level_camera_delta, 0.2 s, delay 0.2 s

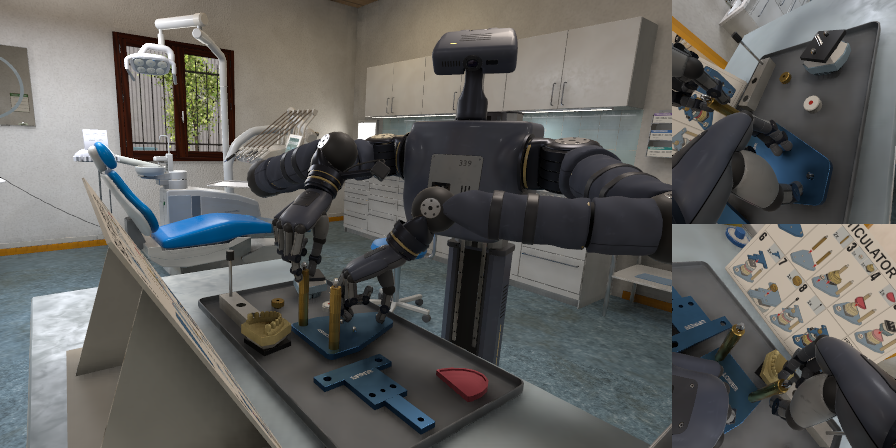R -44 216 660, 0 100 0, -57 0 -82, 9, tips 15 32 123, 17 67 125, 7 45 70, -10 42 62, -22 41 56. L 60 297 677, 0 100 0, 98 0 -17, 40, tips 15 -19 125, 23 -74 126, 6 -75 125, -9 -40 66, -22 -39 59. Camera 330, 1 20 98, 100 -3 0

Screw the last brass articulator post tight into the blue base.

R499501499500500500491t491511500i509489499m500500499r500500499l500500500 L501512499500500500498t502497500i500500499r500500500l500500500
